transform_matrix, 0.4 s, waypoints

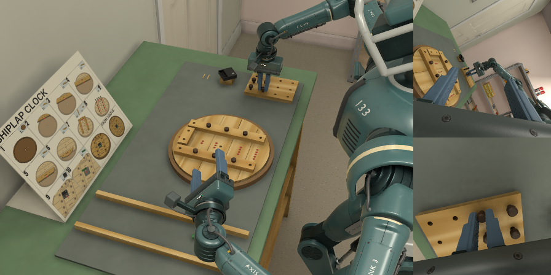R 393 -437 44, 0 0 -100, 100 -9 0, 12. L 435 182 268, 26 -97 0, -62 -16 77, 73. Base. Camera 244 915 1054, 19 -71 -68, -97 -24 -1
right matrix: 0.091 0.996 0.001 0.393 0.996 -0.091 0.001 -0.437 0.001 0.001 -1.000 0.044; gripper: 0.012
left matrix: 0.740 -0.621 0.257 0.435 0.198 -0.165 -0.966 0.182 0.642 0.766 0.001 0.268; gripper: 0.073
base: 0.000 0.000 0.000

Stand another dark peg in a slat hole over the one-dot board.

right matrix: 0.092 0.996 0.001 0.402 0.996 -0.092 0.000 -0.422 0.000 0.001 -1.000 0.094; gripper: 0.000
